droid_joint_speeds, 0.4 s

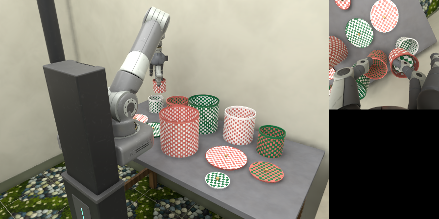R joints -4 42 40 76 -51 86 -28, 615 298 255, -2 -1 -100, 67 74 -2, 54, tips 0 -43 176, 30 121 160, 0 35 179, -30 86 179. Torso joints 774. Base. Camera -487 -698 718, 69 60 -41, 64 -77 -3

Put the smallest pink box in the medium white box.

[-0.30, 0.32, -0.11, -0.44, -0.12, 0.11, 0.01, 0.74, 0.000, 0.000, 0.000, 0.000, 0.000, 0.000, 0.000, 0.000, 0.000, 0.000, 0.000, 0.000, 0.000, 0.000, 0.000, 0.000]
